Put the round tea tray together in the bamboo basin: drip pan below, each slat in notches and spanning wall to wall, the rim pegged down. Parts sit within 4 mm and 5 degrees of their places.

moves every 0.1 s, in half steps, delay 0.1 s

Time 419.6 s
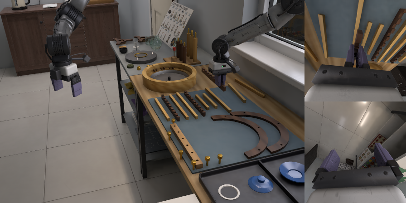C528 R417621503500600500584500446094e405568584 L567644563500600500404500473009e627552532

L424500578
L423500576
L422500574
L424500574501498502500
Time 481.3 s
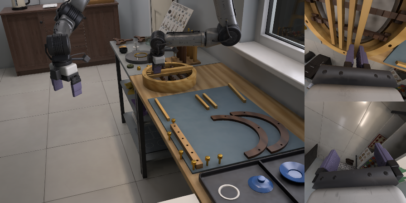C528 R417621503500600500584500446094e405568584 L498647609492596527528528408011e583593591

L500510500
L499504498500500500500
hold
hold
hold
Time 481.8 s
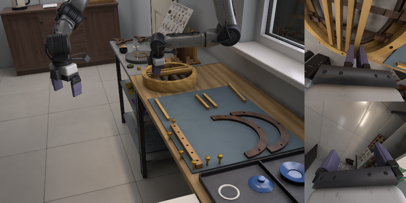C528 R417621503500600500584500446094e405568584 L498648609492596527528528408011e583593591

L501500502495500498500
L499502503490500497500
L497502503490500496500
L496502501490500496500
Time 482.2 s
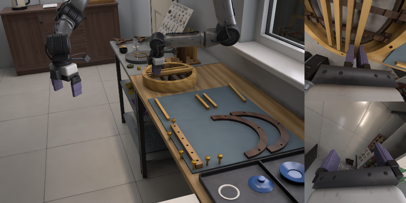C528 R417621503500600500584500446094e405568584 L498649609494597521529522407011e582593592

L496502500488500496500
L498504501490500497500
L500510500495500498500
L502516499497500499500
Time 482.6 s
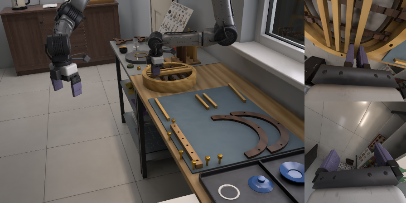C528 R417621503500600500584500446094e405568584 L498650609496599515529516406011e580593593

L500518500
L500518500
L500514500
L500510500500500500510
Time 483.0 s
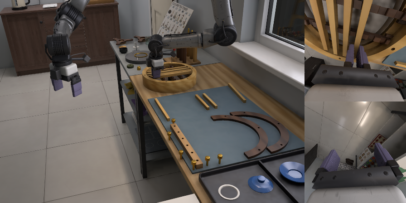C528 R417621503500600500584500446094e405568584 L498653609496599514529515406011e580593593

L500506500500500500507
hold
hold
hold
